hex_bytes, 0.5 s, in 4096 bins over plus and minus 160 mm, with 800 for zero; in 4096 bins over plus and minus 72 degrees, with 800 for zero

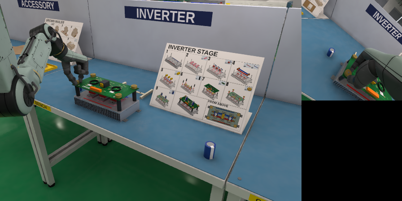R -329 395 945, 3 100 4, 52 -5 85, 3, tips 18 40 147, 21 71 149, 8 54 76, -13 52 68. Base. Camera 517, 0 46 89, 100 0 0

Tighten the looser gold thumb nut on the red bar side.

8328047F4800800800F7877C6098E778F9E8904800800800800800800800800801
